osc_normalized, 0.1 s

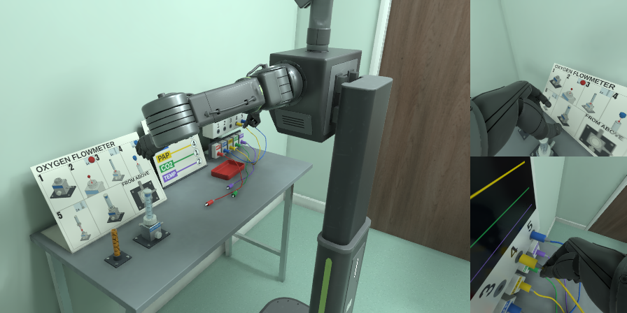R 604 -433 161, 45 39 -80, 3 -91 -42, 0, tips 13 35 106, 14 45 106, 6 36 60, -8 34 53, -18 33 48. L 434 330 312, 58 -27 -77, -42 -91 0, 21, tips 13 -16 104, 13 -63 106, 5 -36 62, -8 -34 55, -18 -33 50. Base. Camera -387 964 736, 55 -73 -40, -80 -61 1

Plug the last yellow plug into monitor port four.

[0.007, 0.000, 0.001, 0.000, 0.000, 0.000, 1.00, 0.000, 0.000, 0.000, 0.000, 0.000, 0.000, 0.000, 0.000, 0.000, 0.000, 0.000, 0.000, 0.000, 0.000, 0.000, 0.000, 0.000, 0.000, 0.000, 0.000, 0.000, 0.48, 0.000, 0.000, 0.000, 0.000, 0.000, 0.000, 0.000, 0.000, 0.000, 0.000, 0.000, 0.000, 0.000, 0.000, 0.000, 0.000, 0.000, 0.000]
